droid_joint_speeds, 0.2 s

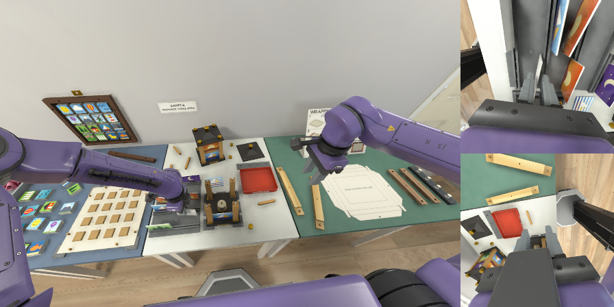R joints 154 76 44 130 72 116 -80, 370 -290 302, 0 0 -100, -100 -1 0, 34. L joints 125 23 29 118 -61 -44 -18, 410 155 69, 0 0 -100, 99 -14 0, 17. Torso joints 786. Base. Camera 129 -9 701, 67 -8 -74, -11 -99 0

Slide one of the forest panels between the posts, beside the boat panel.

[0.00, 0.00, 0.00, 0.00, 0.00, 0.00, 0.00, 0.64, -0.01, -0.01, -0.01, -0.01, -0.01, 0.01, 0.00, 0.82, 0.000, 0.000, 0.000, 0.00]
